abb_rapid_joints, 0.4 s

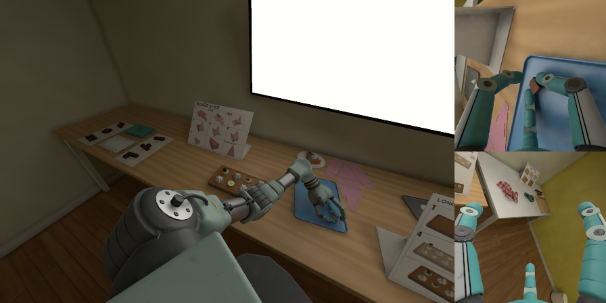R joints 141 -11 51 139 44 132 87, 259 -470 580, 84 -45 -29, -32 -86 40, 142, tips 0 -82 147, 71 41 147, -71 41 147. L joints 45 10 -6 51 99 -107 13, 626 97 24, 11 -80 -58, -90 17 -40, 23, tips 0 18 146, 17 -10 147, -17 -11 146. Torso joints 352. Base. Head 56 37. Camera 73 72 620, 44 66 -61, 83 -56 0
T_ROB_R: MoveAbsJ [141.1,-10.8,51.0,138.9,43.8,132.2,87.4], vmax, fine, tool0;
T_ROB_R: g_MoveTo 142.1;
T_ROB_R: Set_thumb [0.0,-81.8,146.7];
T_ROB_R: Set_index [70.7,40.8,146.7];
T_ROB_R: Set_middle [-70.7,40.8,146.7];
T_ROB_L: MoveAbsJ [45.3,9.5,-5.8,51.3,98.8,-107.1,12.9], vmax, fine, tool0;
T_ROB_L: g_MoveTo 23.1;
T_ROB_L: Set_thumb [0.0,18.2,146.2];
T_ROB_L: Set_index [17.3,-10.0,146.7];
T_ROB_L: Set_middle [-17.4,-10.9,146.3];
Set_torso [351.8];
Set_base [0.0,0.0,0.0];
Set_head [56.2,37.4];

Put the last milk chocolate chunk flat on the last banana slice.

T_ROB_L: MoveAbsJ [45.1,9.9,-6.0,52.8,99.5,-107.9,14.4], vmax, fine, tool0;
T_ROB_L: g_MoveTo 0.0;
T_ROB_L: Set_thumb [0.0,12.3,143.2];
T_ROB_L: Set_index [7.7,-4.3,142.1];
T_ROB_L: Set_middle [-9.0,-4.0,142.0];
